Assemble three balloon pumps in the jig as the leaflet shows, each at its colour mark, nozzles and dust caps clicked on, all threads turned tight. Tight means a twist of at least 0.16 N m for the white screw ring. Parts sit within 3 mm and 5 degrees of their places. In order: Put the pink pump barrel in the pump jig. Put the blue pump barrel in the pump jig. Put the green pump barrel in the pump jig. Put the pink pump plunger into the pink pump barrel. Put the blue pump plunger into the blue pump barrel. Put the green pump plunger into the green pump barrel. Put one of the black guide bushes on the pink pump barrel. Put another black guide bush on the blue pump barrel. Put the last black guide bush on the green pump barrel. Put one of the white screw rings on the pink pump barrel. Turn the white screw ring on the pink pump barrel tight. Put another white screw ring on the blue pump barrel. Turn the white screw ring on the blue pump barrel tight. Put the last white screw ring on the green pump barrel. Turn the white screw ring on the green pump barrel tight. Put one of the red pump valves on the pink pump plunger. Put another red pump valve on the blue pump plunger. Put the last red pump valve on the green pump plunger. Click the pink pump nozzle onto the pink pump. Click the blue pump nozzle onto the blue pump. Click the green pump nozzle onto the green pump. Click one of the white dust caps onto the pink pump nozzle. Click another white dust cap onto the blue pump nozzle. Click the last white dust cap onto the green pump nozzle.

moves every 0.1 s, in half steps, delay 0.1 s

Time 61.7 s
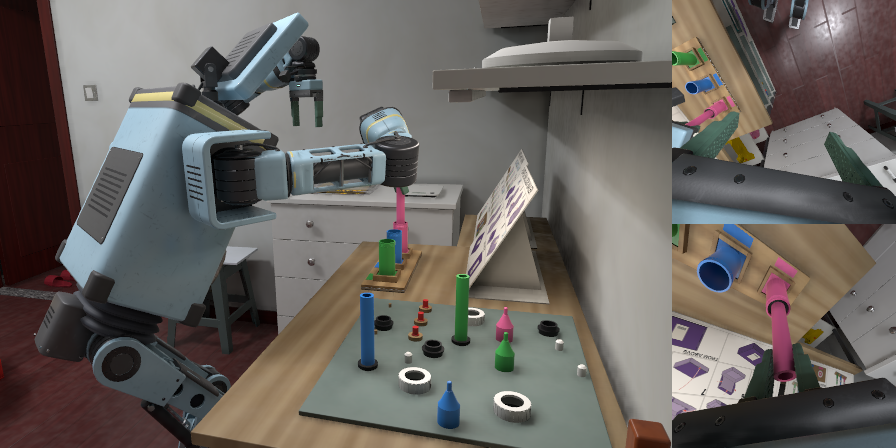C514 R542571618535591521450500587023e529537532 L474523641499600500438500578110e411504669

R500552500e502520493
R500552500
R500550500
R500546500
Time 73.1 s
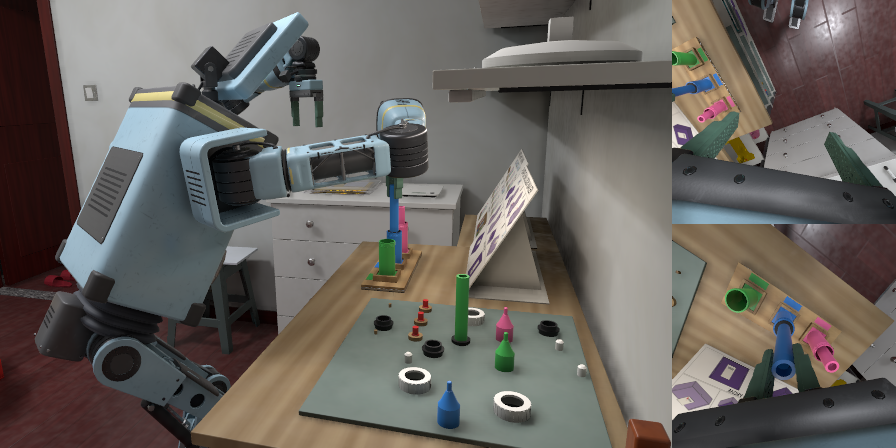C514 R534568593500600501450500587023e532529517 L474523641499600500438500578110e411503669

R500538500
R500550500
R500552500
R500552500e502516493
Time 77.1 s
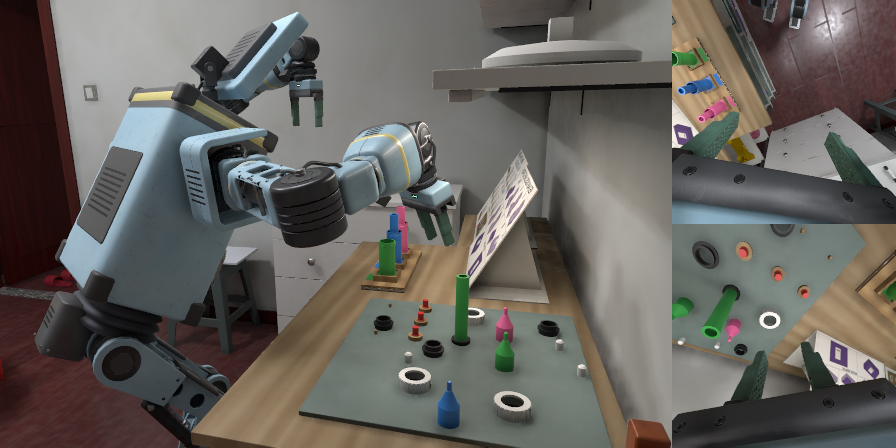C514 R550573502534592520450500587043e487540430 L474523641499600500438500579110e411503669

R514512402501500497500
R511522427
R506530455
R503520480
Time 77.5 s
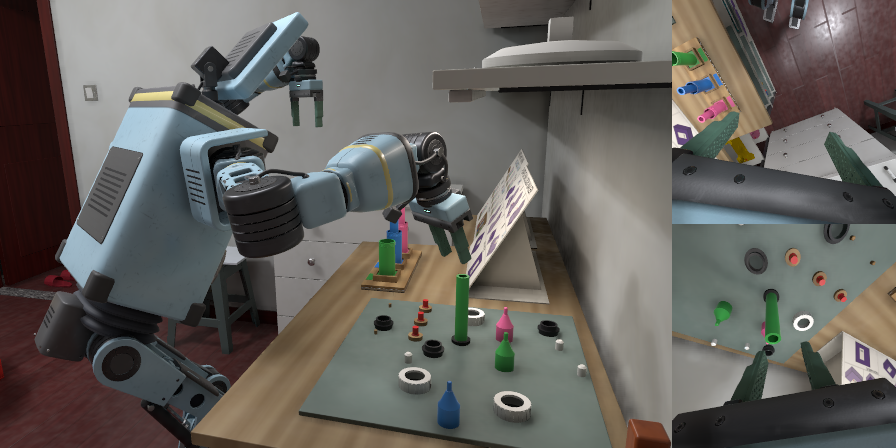C514 R554576482536591521450500587043e473541424 L474523641499600500438500579110e411503669

hold
hold
hold
hold
R506520504e502508499
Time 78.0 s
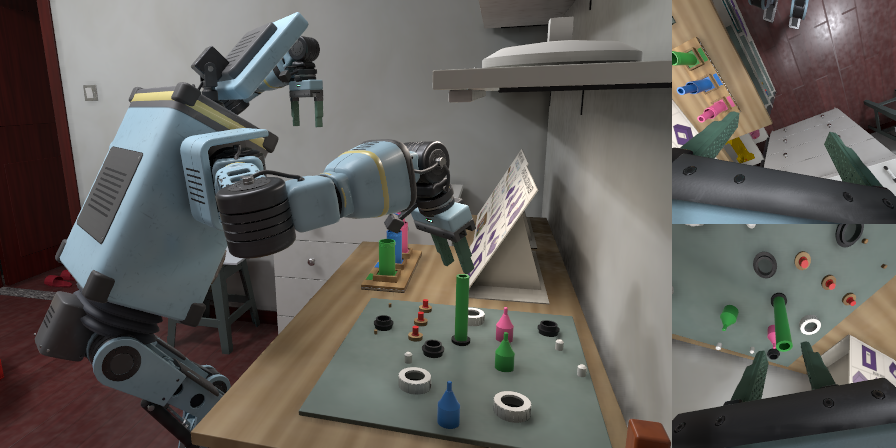C514 R554579479536591520450500587043e472541424 L474523641499600500438500578110e411503669

R511538506
R514546508
R512548508
R511542506
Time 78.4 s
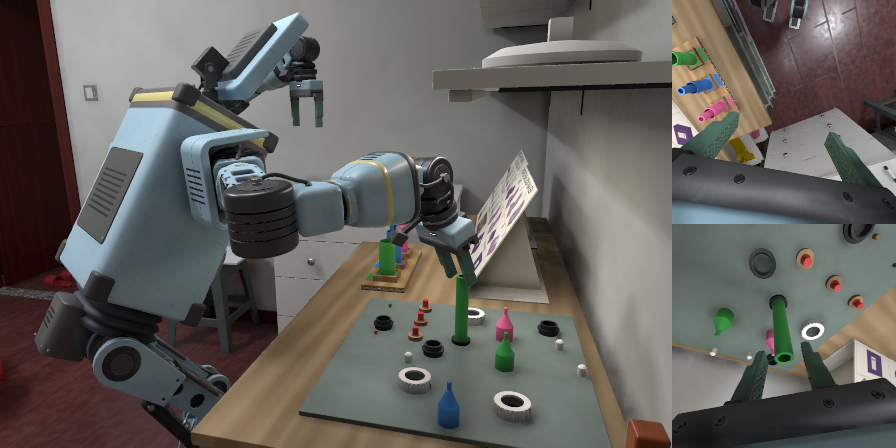C514 R556587481536591520450500587043e473542424 L474523641499600500438500578110e411503669

R508530503
R504516500
hold
hold
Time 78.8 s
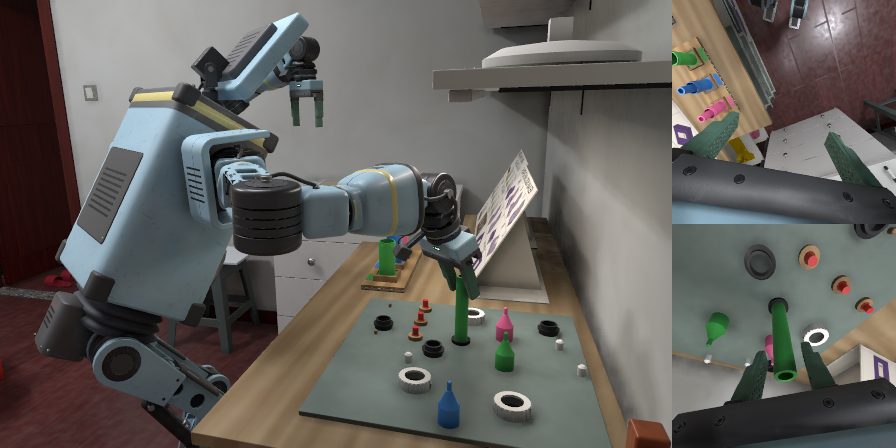C514 R558592481536591520450500587043e475541425 L474523641499600500438500579110e411503669

R501500502502500499460
R501500502502500499460
R500500500500500500463
hold
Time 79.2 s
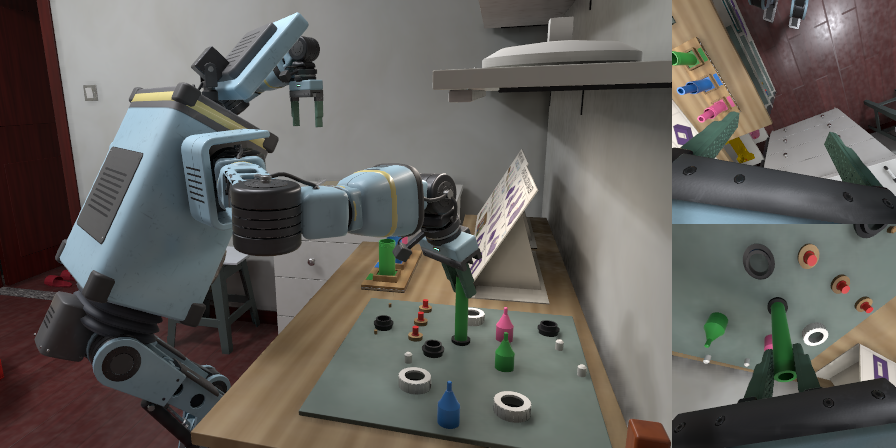C514 R558593482536591521450499587024e475541425 L474523641499600500438500579110e411503669

hold
hold
R498472505e500506500
R496444512500496500500e508506503
R488436537500488500500
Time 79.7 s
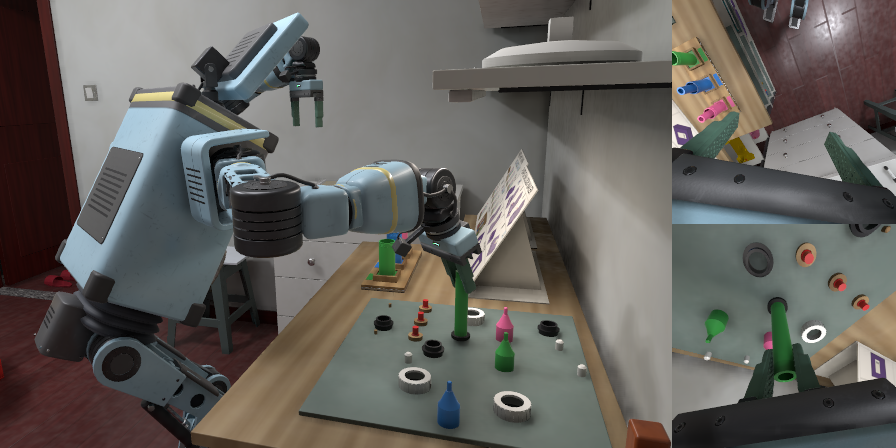C514 R557588482536591521450500587023e475542425 L474523641499600500438500578110e411503669

R481442563500478500500
R475456585500472500500
R471470597500468500500
R468476600501466502500e556498523
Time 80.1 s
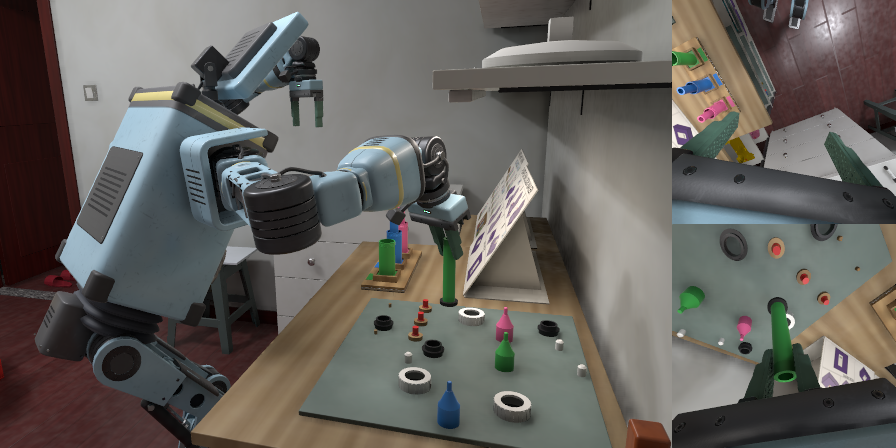C514 R553577497532591527436500577023e481541427 L474523641499600500438500578110e411503669

R468476600501466502500e563502529
R468476600500466500500
R469478602500466500500
R469478602500466500500
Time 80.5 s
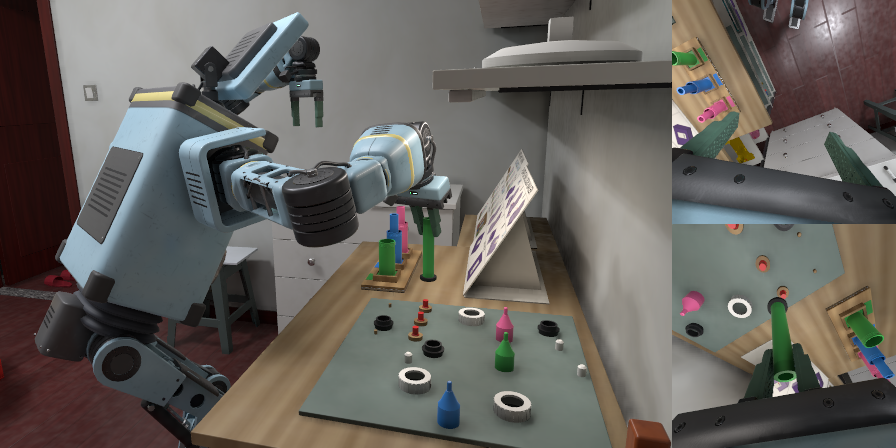C514 R545572518524591533419500558023e493540433 L474523641499600500438500578110e411503669

R468478600500466500500
R468478600500466500500
R468478600502466499500
R468478600503466501500
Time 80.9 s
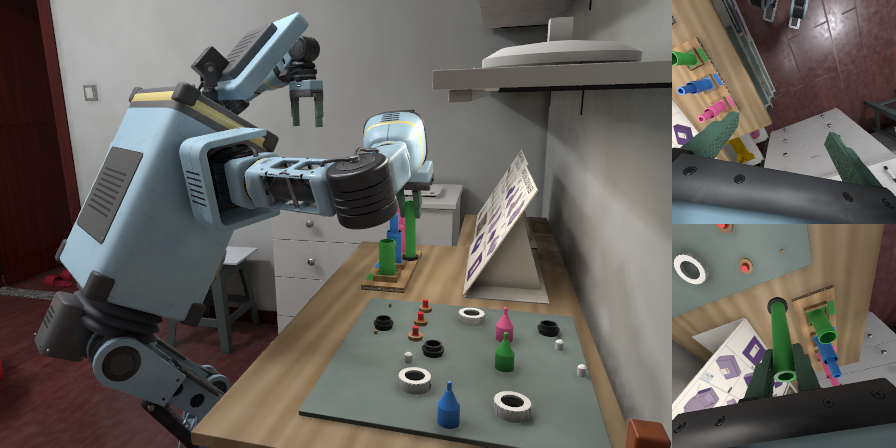C514 R538567540515591538406501535023e509536445 L474523641499600500438500578110e411503669

R467478598501468502500e560480578
R469482598500468500500e555478582
R469486593502468499500e546482581
R477498573502476499500e533492564
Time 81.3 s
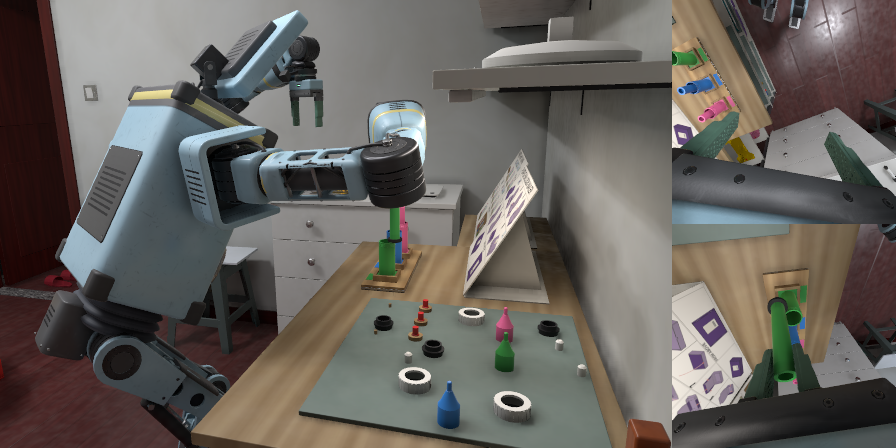C514 R530563562505591541401500511023e522532462 L474523641499600500438500579110e411503669

R485504549500484500500e522496545
R492506523500492500500
hold
hold
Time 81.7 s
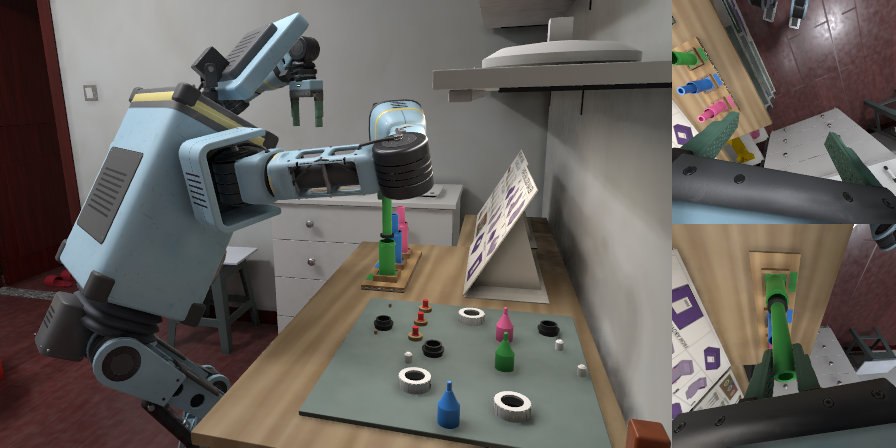C514 R527564571500591541400500501023e527531473 L474523641499600500438500578110e411503669

hold
R500500500
R500504500
R500508500
R500510500
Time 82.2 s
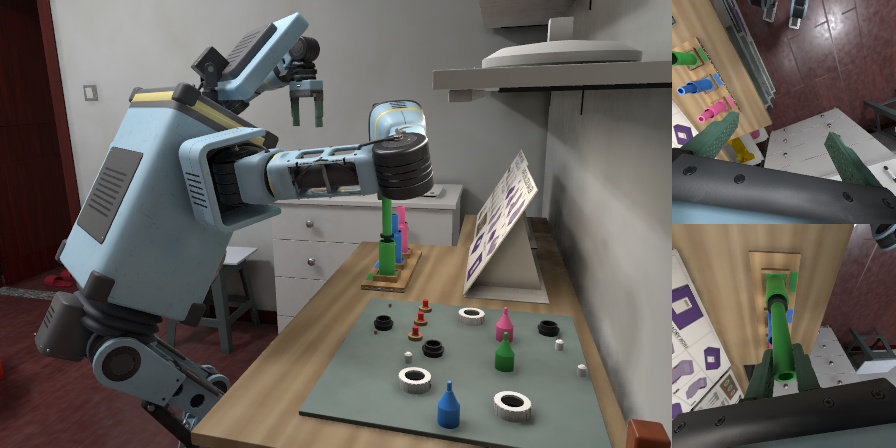C514 R527564571500591541400500501023e527531473 L474523641499600500438500579110e411503669

R498510501503500501500
R498510501
R500510500
R500510500
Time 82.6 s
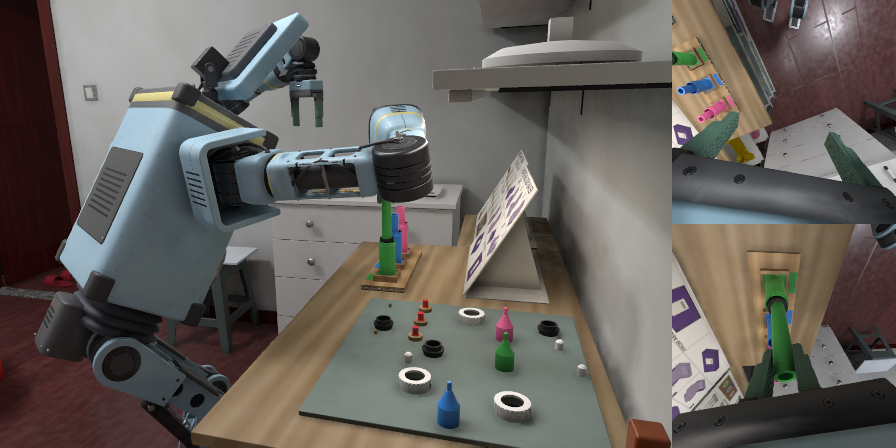C514 R527566571500591542400500501023e527532472 L474523641499600500438500579110e411503669

R500510500
hold
R500502500
hold
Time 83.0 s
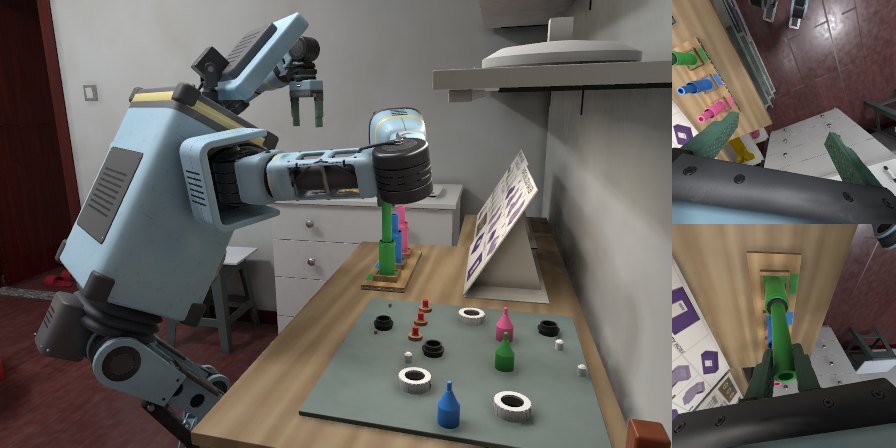C514 R527568571500591542400500501023e527533472 L474523641499600500438500578110e411503669

hold
R500520500
R500538500
R500548500
R500552500
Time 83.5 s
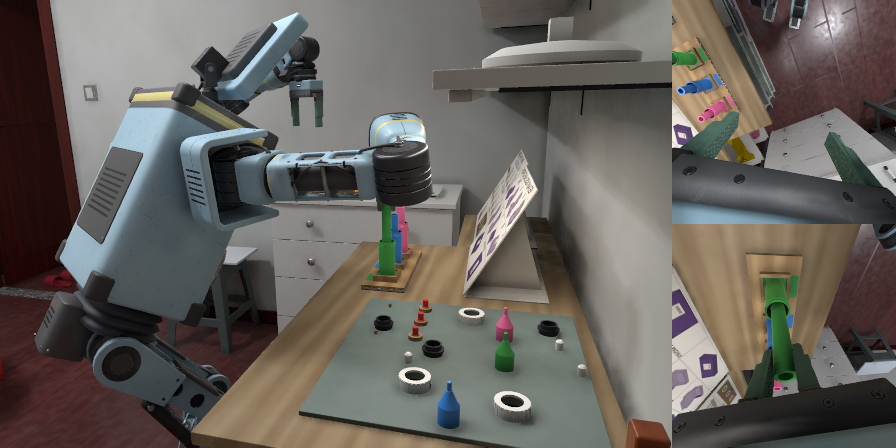C514 R527572571500591542400500501023e527535471 L474523641499600500438500578110e411503669

R500552500
R499550498
R499546498
R500538500e499506498
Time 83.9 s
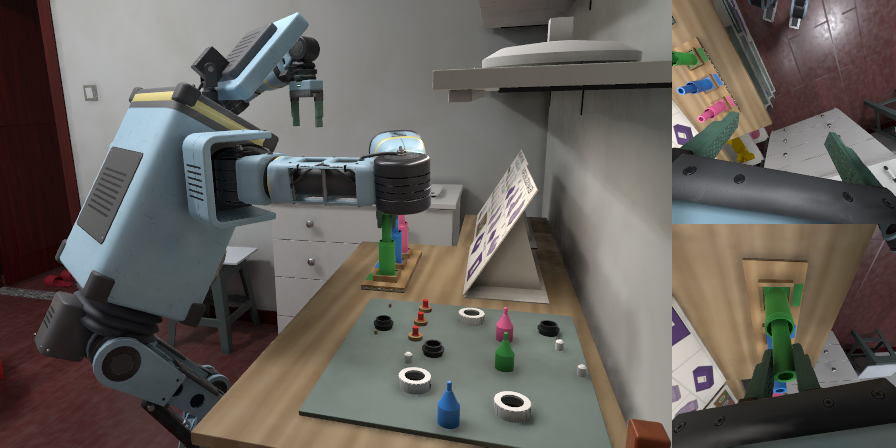C514 R527583571500591542400500501023e527539470 L474523641499600500438500578110e411503669

R500520500
R500506500
hold
hold
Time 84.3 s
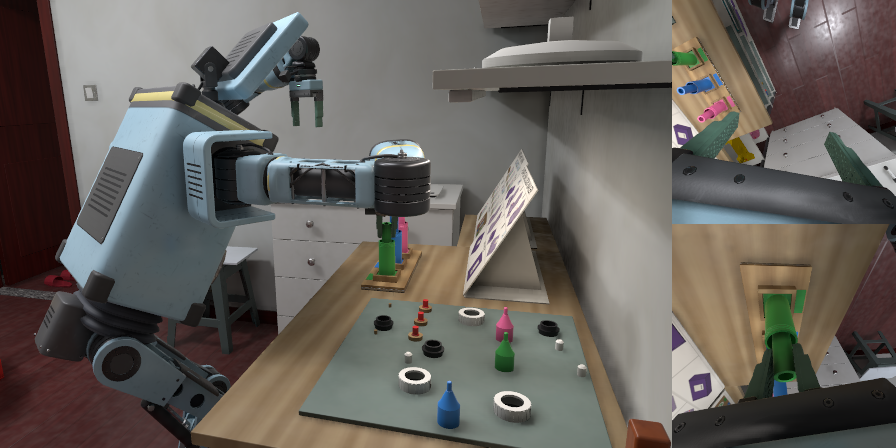C514 R527588571500591542400500501023e526540470 L474523641499600500438500579110e411503669

R500502500498500501517
hold
hold
hold
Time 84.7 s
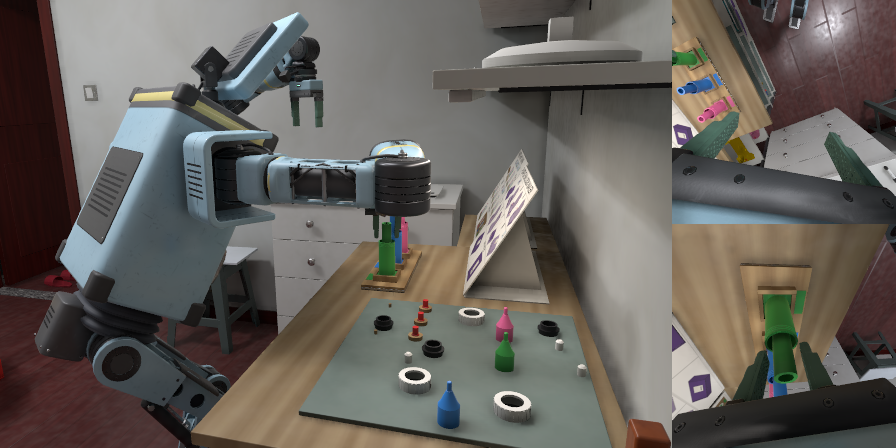C514 R527588571500591542400499501040e527540471 L474523641499600500438500578110e411503669

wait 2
R502484493500500500504
R503472480
R503478452
R505494423497500499500
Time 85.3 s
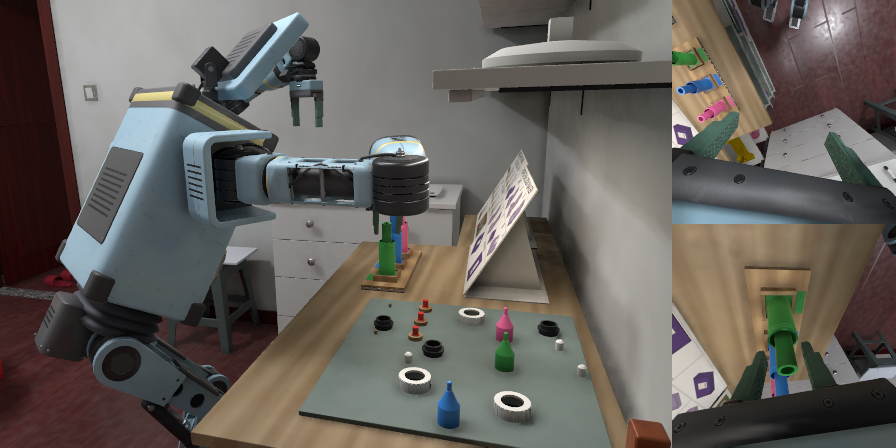C514 R527585568500591542400500501044e526539469 L474523641499600500438500578110e411503669

R506508405
R507514401496500500500
R509516400494500500500
R511516399494500500500
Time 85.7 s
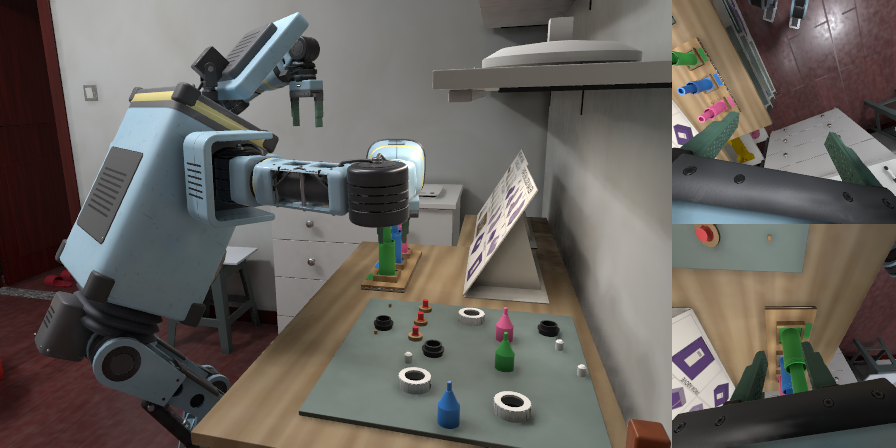C514 R529586547501592539400500501044e515539452 L474523641499600500438500579110e411503669

R512516399492500501500
R514518398489500500500
R514518398487500501500e440498455
R514518398487500501500e443502462
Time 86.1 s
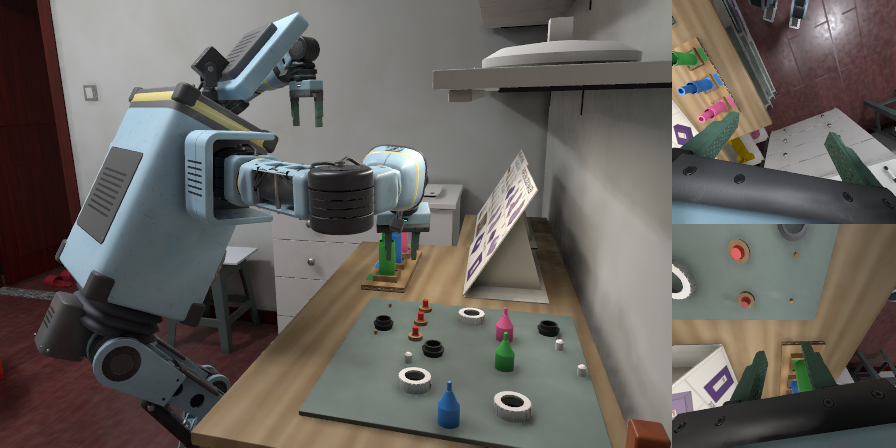C514 R533590525501594533400501501044e501538438 L474523641499600500438500579110e411503669

R514516398485500501500e444500466
R514516396485500499500e449496474
R514518396483500500500e455500479
R515518395481500501500
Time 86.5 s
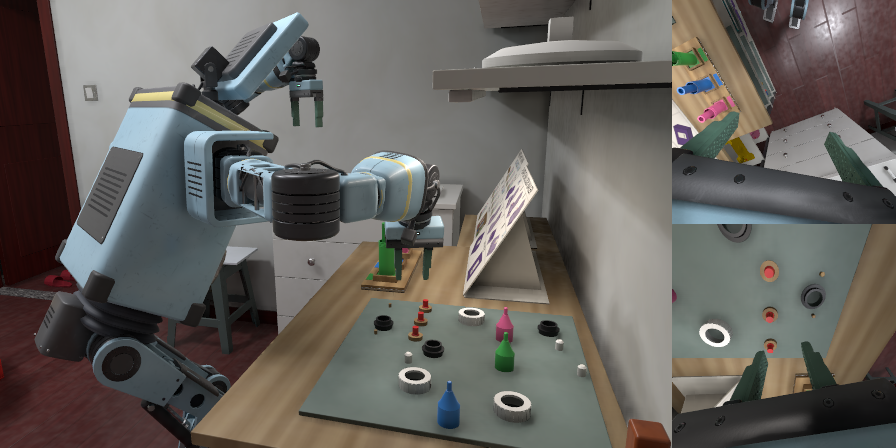C514 R536594503501597523400501501044e488538430 L474523641499600500438500579110e411503669

R516518397478500500500
R514520398478500500500
R514528402479500502500
R512538414481500501500e485496495
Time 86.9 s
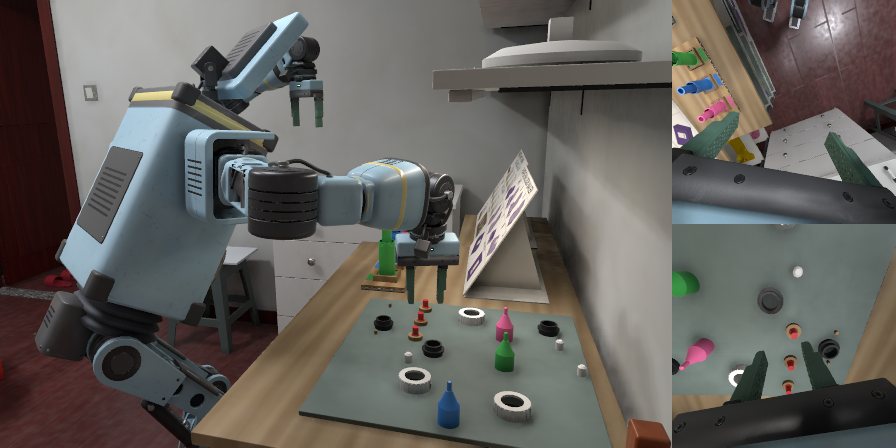C514 R540598481501600509400501501044e481537427 L474523641499600500438500579110e411503669

R508544443487500499500e496502500
R504542473
R501526491497500499500
hold
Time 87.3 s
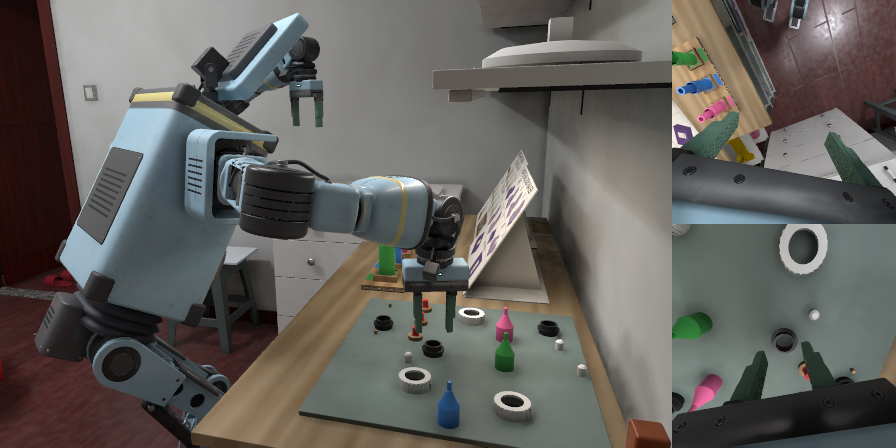C514 R541607470501600501400501501044e479536426 L474523641499600500438500578110e411503669

R501500502
hold
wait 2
R500518500
R498534501
